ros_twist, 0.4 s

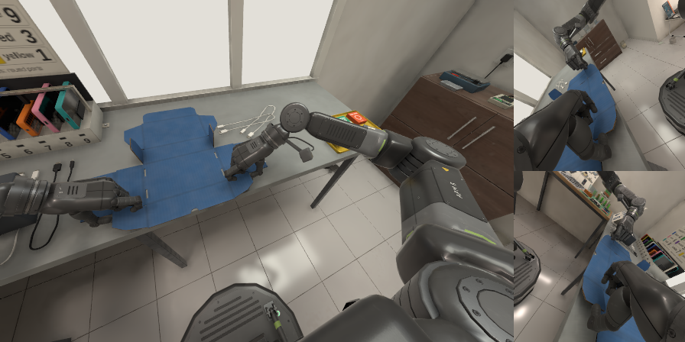R 454 -150 27, 0 17 -99, -1 99 17, 27, tips 16 18 106, 16 75 108, 6 44 75, -10 40 66, -22 39 60. L 449 156 27, 1 -17 -99, -2 99 -17, 27, tips 16 -18 106, 16 -75 107, 6 -44 74, -10 -40 66, -21 -39 60. Base. Head -24 40. Camera 184 -35 447, 53 -31 -79, -40 -91 9

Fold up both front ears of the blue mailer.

right_twist: {linear: {x: 0.000, y: 0.004, z: 0.007}, angular: {x: 0.00, y: 0.00, z: 0.00}}
right_gripper: {position: 0.022}
right_thumb: {thumb_x: 0.003, thumb_y: 0.001, thumb_z: 0.000}
right_index: {index_x: 0.000, index_y: 0.000, index_z: 0.000}
right_middle: {middle_x: 0.000, middle_y: 0.000, middle_z: 0.000}
right_ring: {ring_x: 0.000, ring_y: 0.000, ring_z: 0.000}
right_little: {little_x: 0.000, little_y: 0.000, little_z: 0.000}
left_twist: {linear: {x: 0.002, y: -0.004, z: 0.007}, angular: {x: 0.00, y: 0.00, z: 0.00}}
left_gripper: {position: 0.023}
left_thumb: {thumb_x: 0.004, thumb_y: -0.004, thumb_z: 0.000}
left_index: {index_x: 0.000, index_y: 0.000, index_z: 0.000}
left_middle: {middle_x: 0.000, middle_y: 0.000, middle_z: 0.000}
left_ring: {ring_x: 0.000, ring_y: 0.000, ring_z: 0.000}
left_little: {little_x: 0.000, little_y: 0.000, little_z: 0.000}
cmd_vel: {linear: {x: 0.000, y: 0.000}, angular: {z: 0.000}}
head: {pan: 0.00, tilt: 0.00}
